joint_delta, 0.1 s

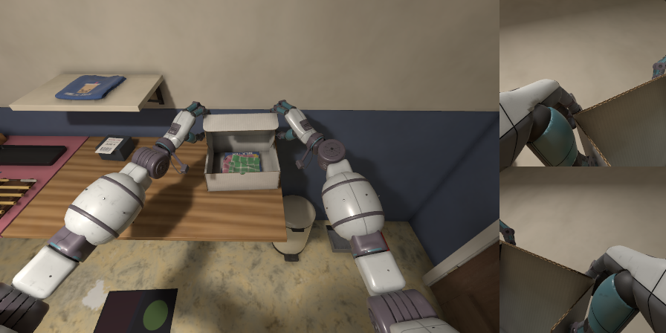R joints 44 14 -12 83 92 -24 -65, 906 -102 1039, 72 51 -47, 40 23 88, 59, tips 21 18 153, 29 97 154, 6 98 154. L joints 47 35 -33 89 39 1 6, 890 172 1044, 79 -40 -46, -42 19 -89, 61, tips 21 -17 154, 30 -98 154, 6 -99 154. Torso joints 525. Base. Head 0 43. Camera 165 0 1505, 73 0 -68, 0 -100 0

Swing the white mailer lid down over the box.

R482479527500546484416499t502501500i500499500m500500500 L484498503502491528492499t501499500i500500500 B500500500 E499500
